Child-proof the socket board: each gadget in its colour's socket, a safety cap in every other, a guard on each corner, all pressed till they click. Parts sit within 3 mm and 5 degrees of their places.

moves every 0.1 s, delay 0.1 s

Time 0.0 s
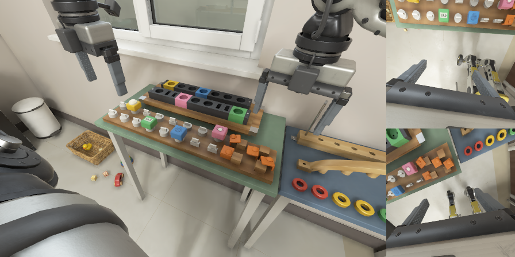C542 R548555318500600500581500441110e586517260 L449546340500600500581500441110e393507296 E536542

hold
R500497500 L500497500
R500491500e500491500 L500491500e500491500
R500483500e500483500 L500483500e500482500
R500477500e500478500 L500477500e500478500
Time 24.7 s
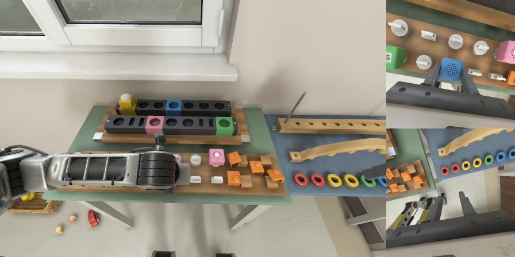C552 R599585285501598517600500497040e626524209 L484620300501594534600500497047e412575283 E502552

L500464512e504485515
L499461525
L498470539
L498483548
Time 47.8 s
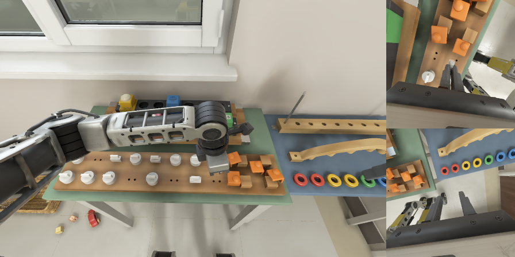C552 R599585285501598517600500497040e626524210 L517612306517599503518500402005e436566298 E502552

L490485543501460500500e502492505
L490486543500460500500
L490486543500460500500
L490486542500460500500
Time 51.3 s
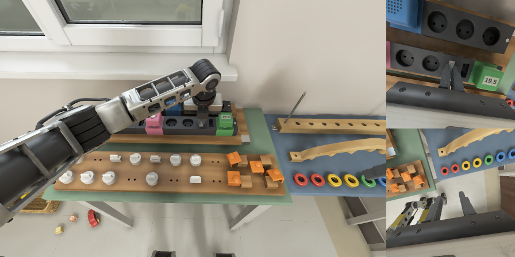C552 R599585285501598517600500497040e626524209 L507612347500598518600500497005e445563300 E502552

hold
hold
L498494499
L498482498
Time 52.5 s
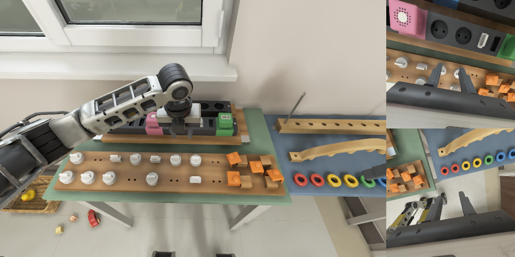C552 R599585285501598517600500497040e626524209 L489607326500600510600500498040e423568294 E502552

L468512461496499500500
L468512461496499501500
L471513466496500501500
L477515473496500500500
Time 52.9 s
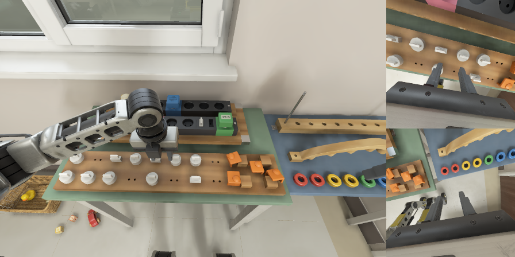C552 R599585285501598517600500497040e626524210 L475612309500600504600500498040e408571283 E502552

L485513482497500500500
L493508492
L499505498
hold
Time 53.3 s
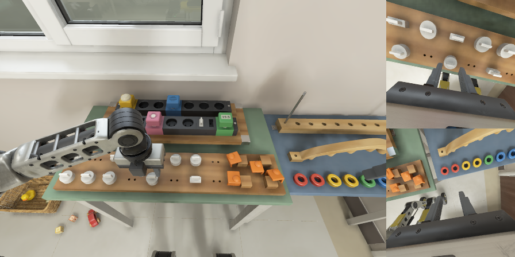C552 R599585285501598517600500497040e626524210 L468617301500600500600500498040e400571276 E502552

hold
hold
L500507501
L500515501
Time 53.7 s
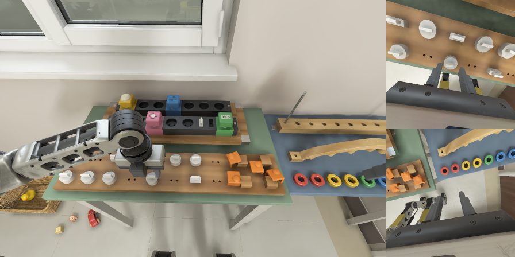C552 R599585285501598517600500497040e626524209 L468618300500600500600500498040e400572276 E502552

L500515500
L500510500
L500505500
L500502500
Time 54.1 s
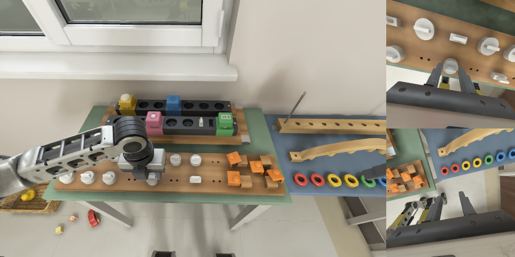C552 R599585285501598517600500497040e626524209 L468623301500600500600500498040e401573275 E502552

hold
hold
L500500500500500500460
hold
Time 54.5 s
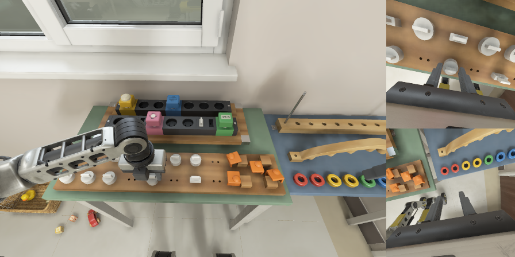C552 R599585285501598517600500497040e626524209 L468624301500600500600500498040e401573274 E502552

hold
hold
L500498500
L500488500
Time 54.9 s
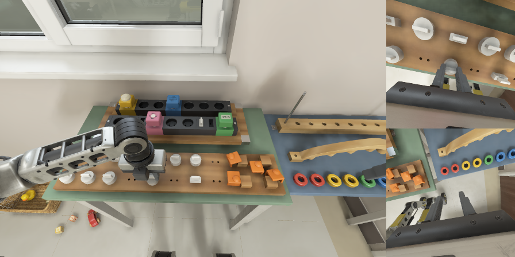C552 R599585285501598517600500497040e626524209 L468624301500600500600500498025e401573274 E502552

L501477503
L507471512
L514470523e516489526
L519477532e520483532
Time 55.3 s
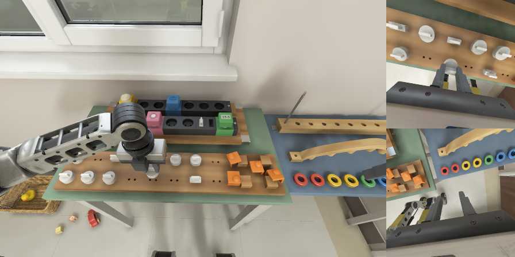C552 R599585285501598517600500497040e626524210 L470613304500600500600500498025e402571278 E502552

L522486538e525485531
L524490541e529490526
L524489541e531490523
L524489541
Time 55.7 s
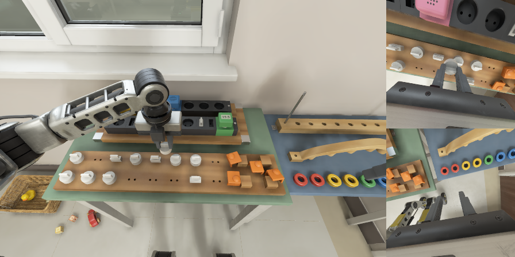C552 R599585285501598517600500497040e626524209 L480607321500600499600500498025e413565291 E502552

L524490541
L524490541
L523491540501501500500
L518498533
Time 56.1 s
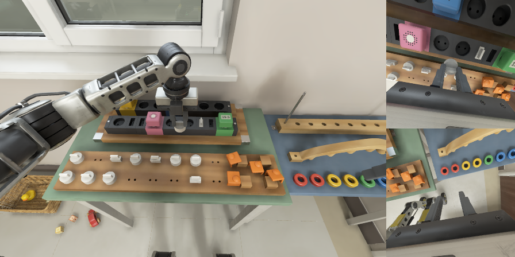C552 R599585285501598517600500497040e626524210 L490602339500600499600500498025e428560300 E502552

L513506524
L507508513
L502505505
L500503500
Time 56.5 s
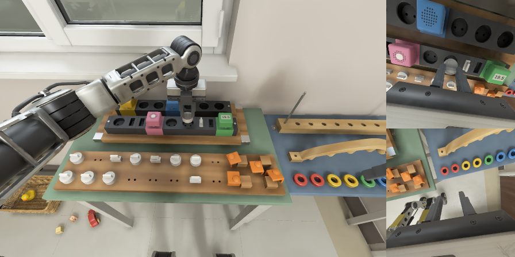C552 R599585285501598517600500497040e626524209 L495604348500600500600500497025e439556304 E502552

L500502499
hold
hold
L500506500
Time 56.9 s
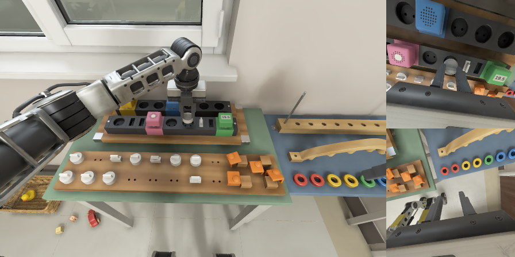C552 R599585285501598517600500497040e626524210 L495605348500600500600500497025e439557303 E502552

L500513499
L500515499
L500515500500500499500
L500515500
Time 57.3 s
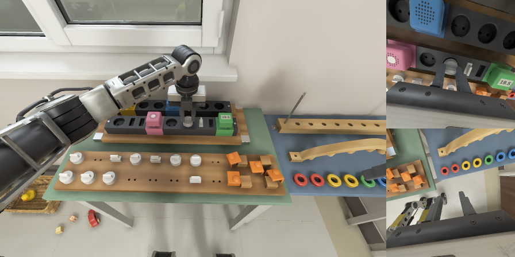C552 R599585285501598517600500497040e626524210 L495610348500600500600500497025e439559303 E502552

L500515500
L500516500
L500522500
L500522499
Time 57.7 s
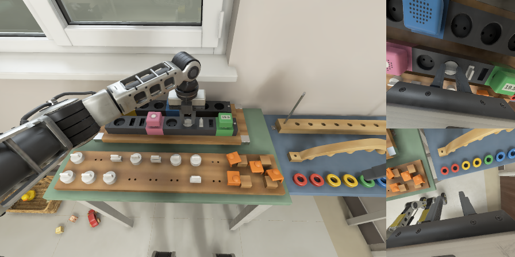C552 R599585286501598518600500497040e626524210 L495613349500600501600500497025e440560303 E502552

L500519499
L500509499
L500500499
L500498499
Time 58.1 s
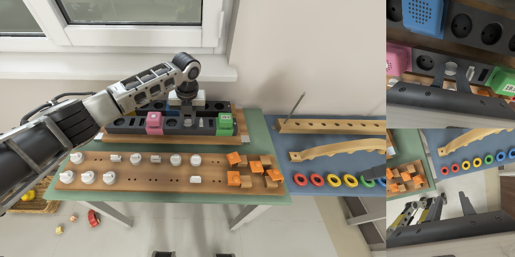C552 R599585285501598517600500497040e626524210 L495613348500600500600500497025e440560302 E502552

L500497499
hold
hold
L500497499499500500510
hold
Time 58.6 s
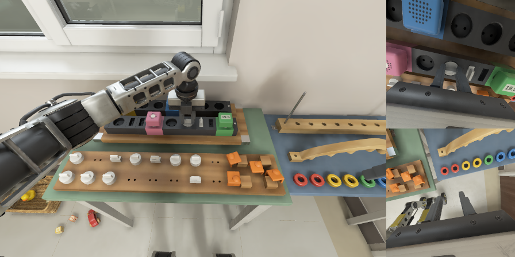C552 R599585285501598517600500497040e626524209 L495613348500600500600500497025e439561301 E502552

hold
hold
L500499500
L499490499
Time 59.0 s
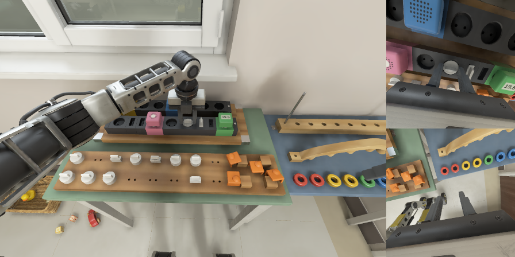C552 R599585285501598517600500497040e626524210 L495613348500600500600500497035e440560302 E502552

L497483496500503500500e491492503
L490488489500516500500
L483497481500530500500
L479504477500536500500
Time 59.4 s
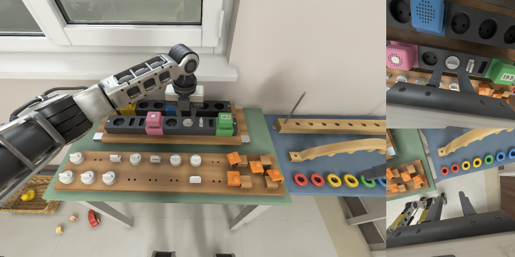C552 R599585285501598517600500497040e626524210 L493607345500600500599500487035e435558302 E502552

L478506475500537500487
L478506475500538500500
L477506475499538501500
L477506475499537501500
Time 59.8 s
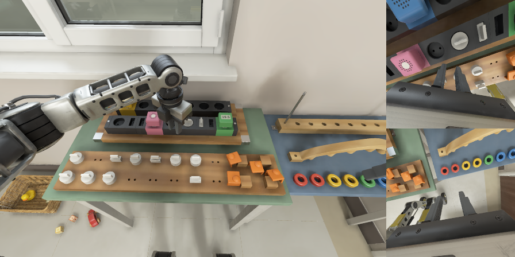C552 R599585285501598517600500497040e626524210 L483609335500600500576500435022e421560298 E502552

L478506475500537500500
L478506475500537500500e471493488
L478507476499536500500
L483511482499529500500
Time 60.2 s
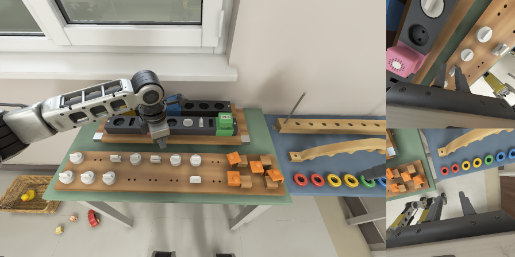C552 R599585285501598517600500497040e626524210 L473612323500600501529501404022e408558293 E502552

L489515488500519500500
L495512494500509500500
L498506498
L500503500
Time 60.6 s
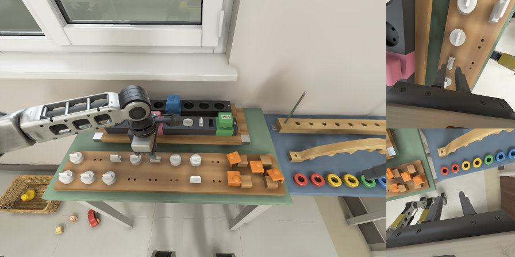C552 R599585285501598517600500497040e626524209 L468617318500600500498500400022e402558289 E502552

L500501500500500500500
hold
hold
L500507501
